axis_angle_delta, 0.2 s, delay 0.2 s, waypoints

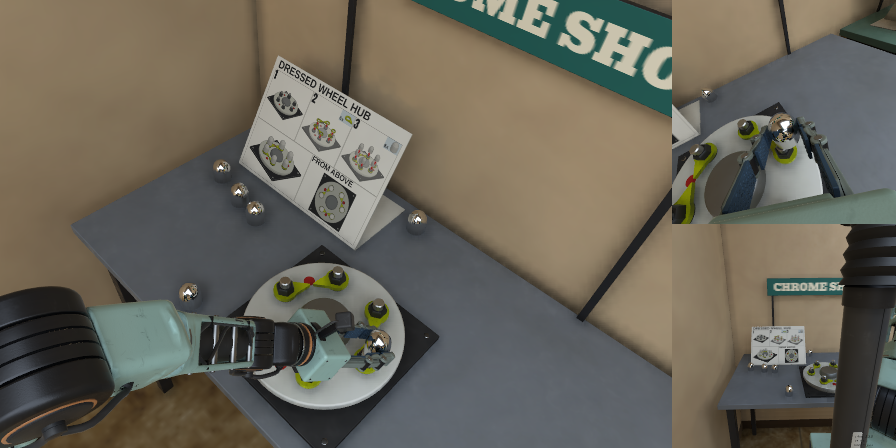R 639 -154 135, 75 -23 -62, -28 -96 1, 45. Base. Camera 236 -403 951, 50 45 -74, 71 -70 6

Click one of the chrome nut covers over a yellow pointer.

position: -0.4 1.5 -0.6; rotation: 0.44 0.07 0.89 1.1; gripper: 3.5
base: 0.0 0.0 0.0
